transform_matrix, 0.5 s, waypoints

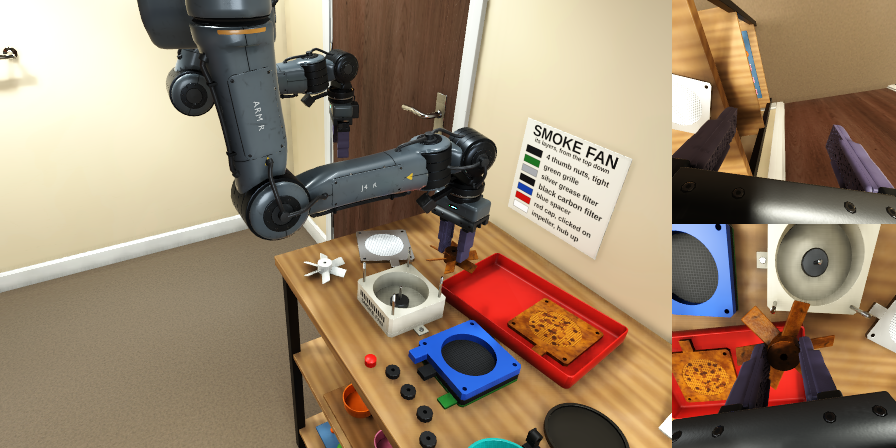R 407 -132 949, 0 0 -100, -55 83 0, 33. L 240 314 991, 0 0 -100, 0 100 0, 94. Base. Camera 89 -836 1482, 10 84 -54, 99 -12 0
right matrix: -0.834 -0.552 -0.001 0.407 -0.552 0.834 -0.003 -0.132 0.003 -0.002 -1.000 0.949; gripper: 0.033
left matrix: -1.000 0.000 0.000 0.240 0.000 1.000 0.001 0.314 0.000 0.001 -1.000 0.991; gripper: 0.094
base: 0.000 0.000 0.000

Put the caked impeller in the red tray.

right matrix: -0.686 -0.727 0.002 0.499 -0.727 0.686 0.004 -0.140 -0.004 0.002 -1.000 0.880; gripper: 0.000
left matrix: -1.000 0.000 0.000 0.240 0.000 1.000 0.000 0.314 0.000 0.000 -1.000 0.991
